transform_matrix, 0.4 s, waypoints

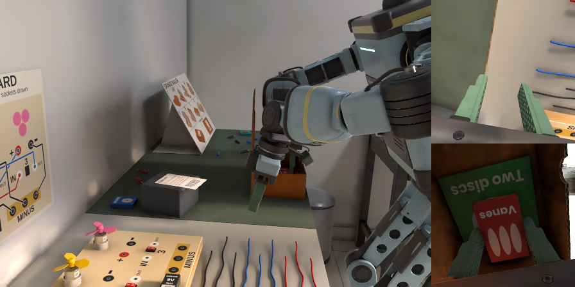R 371 55 840, -1 0 -100, -100 -1 1, 49. L 439 321 852, 26 -1 -97, 1 100 -1, 40. Base. Camera 424 1204 1232, 12 -96 -26, -99 -12 1
right matrix: 0.014 -1.000 -0.007 0.371 -1.000 -0.014 -0.003 0.055 0.003 0.007 -1.000 0.840; gripper: 0.049
left matrix: -0.965 0.007 0.262 0.439 0.005 1.000 -0.007 0.321 -0.262 -0.006 -0.965 0.852; gripper: 0.040
base: 0.000 0.000 0.000

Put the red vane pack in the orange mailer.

right matrix: 0.019 -1.000 -0.011 0.371 -1.000 -0.019 0.001 0.055 -0.001 0.011 -1.000 0.809; gripper: 0.047
left matrix: -0.965 0.008 0.263 0.439 0.007 1.000 -0.007 0.321 -0.263 -0.005 -0.965 0.853
base: -0.001 0.000 0.000
